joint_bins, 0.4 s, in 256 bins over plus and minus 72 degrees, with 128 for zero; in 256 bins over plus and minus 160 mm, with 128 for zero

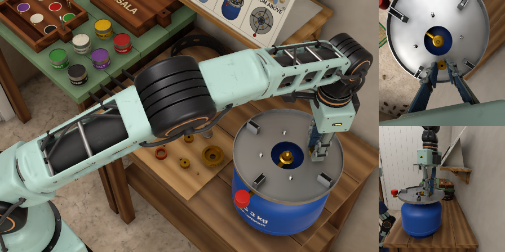R joints 39 51 29 69 -25 65 -152, 596 -245 247, 0 0 -100, 61 79 0, 24. Torso joints 390. Camera -5 -518 1214, 38 43 -82, 73 -68 -2

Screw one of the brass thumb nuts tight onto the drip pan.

127 128 126 128 130 127 138 1 128
